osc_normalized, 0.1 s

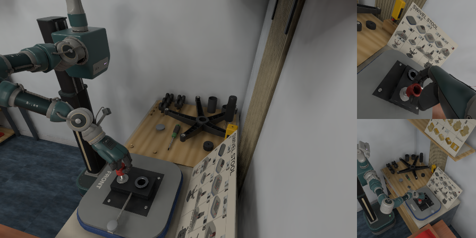R 425 -423 875, 0 0 -100, 100 -9 0, 28, tips 15 25 124, 24 66 125, 6 68 125, -10 42 56, -22 42 51. Base. Camera 741 -842 1429, -20 80 -57, 97 25 2

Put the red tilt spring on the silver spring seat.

[-0.001, 0.000, -0.040, 0.000, 0.000, 0.000, 0.73, 0.000, 0.000, 0.000, 0.000, 0.000, 0.000, 0.000, 0.000, 0.000, 0.000, 0.000, 0.000, 0.000, 0.000, 0.000, 0.000, 0.000, 0.000]
